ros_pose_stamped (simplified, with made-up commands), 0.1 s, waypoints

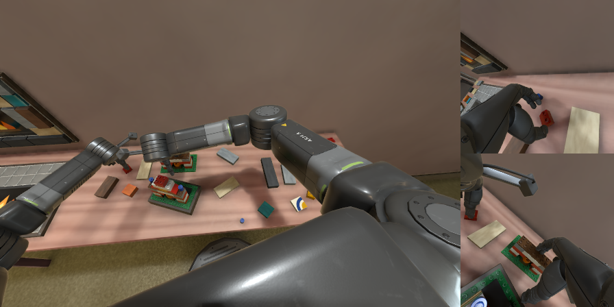R 476 69 114, -6 1 -100, 98 -17 -6, 91, tips 15 -6 124, 24 100 125, 8 100 128, -10 40 66, -21 39 60. L 589 286 46, -1 0 -100, -87 -49 1, 43, tips 14 -18 124, 24 -76 125, 6 -76 126, -9 -40 66, -21 -39 60. Base. Head -20 54. Camera 60 -23 664, 55 -20 -81, -34 -94 0
right_pose: {position: {x: 0.4757, y: 0.0690, z: 0.1142}, orientation: {x: -0.764, y: -0.645, z: 0.021, w: 0.024}}
right_gripper: {position: 0.0908}
right_thumb: {thumb_x: 0.0149, thumb_y: -0.0057, thumb_z: 0.1241}
right_index: {index_x: 0.0239, index_y: 0.1001, index_z: 0.1254}
right_middle: {middle_x: 0.0076, middle_y: 0.1000, middle_z: 0.1278}
right_ring: {ring_x: -0.0102, ring_y: 0.0402, ring_z: 0.0661}
right_little: {little_x: -0.0210, little_y: 0.0394, little_z: 0.0597}
left_pose: {position: {x: 0.5891, y: 0.2861, z: 0.0465}, orientation: {x: 0.864, y: -0.503, z: -0.003, w: 0.004}}
left_gripper: {position: 0.0432}
left_thumb: {thumb_x: 0.0144, thumb_y: -0.0175, thumb_z: 0.1243}
left_index: {index_x: 0.0237, index_y: -0.0756, index_z: 0.1253}
left_middle: {middle_x: 0.0061, middle_y: -0.0757, middle_z: 0.1256}
left_ring: {ring_x: -0.0094, ring_y: -0.0399, ring_z: 0.0662}
left_little: {little_x: -0.0208, little_y: -0.0395, little_z: 0.0598}
base: {forward: 0.0000, left: 0.0000, turn_left: 0.000}
head: {pan: -0.350, tilt: 0.943}

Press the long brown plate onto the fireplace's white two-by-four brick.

right_pose: {position: {x: 0.4644, y: 0.0731, z: 0.1182}, orientation: {x: -0.763, y: -0.645, z: 0.027, w: 0.033}}
right_gripper: {position: 0.0912}
right_thumb: {thumb_x: 0.0156, thumb_y: -0.0066, thumb_z: 0.1245}
right_index: {index_x: 0.0236, index_y: 0.0996, index_z: 0.1248}
right_middle: {middle_x: 0.0074, middle_y: 0.1013, middle_z: 0.1265}
right_ring: {ring_x: -0.0092, ring_y: 0.0403, ring_z: 0.0661}
right_little: {little_x: -0.0209, little_y: 0.0395, little_z: 0.0589}
left_pose: {position: {x: 0.5897, y: 0.2870, z: 0.0461}, orientation: {x: 0.864, y: -0.503, z: -0.003, w: 0.004}}
left_gripper: {position: 0.0430}
left_thumb: {thumb_x: 0.0145, thumb_y: -0.0175, thumb_z: 0.1243}
left_index: {index_x: 0.0236, index_y: -0.0757, index_z: 0.1253}
left_middle: {middle_x: 0.0060, middle_y: -0.0758, middle_z: 0.1255}
left_ring: {ring_x: -0.0095, ring_y: -0.0399, ring_z: 0.0662}
left_little: {little_x: -0.0206, little_y: -0.0395, little_z: 0.0599}
base: {forward: -0.0001, left: -0.0001, turn_left: 0.000}
head: {pan: -0.347, tilt: 0.939}
